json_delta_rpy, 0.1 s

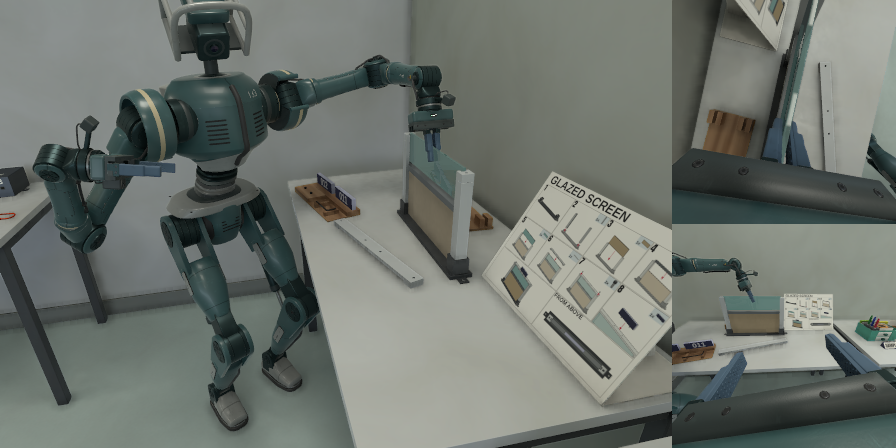R 302 -291 336, 60 79 -14, 79 -55 25, 110. L 527 346 253, 30 -20 -93, -54 -84 0, 7. Base. Camera 1193 -617 608, -67 60 -43, 68 73 -5

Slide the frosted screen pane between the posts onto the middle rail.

{"left": {"position": {"x": -0.3, "y": -0.1, "z": -3.4}, "grip": 0.00}}
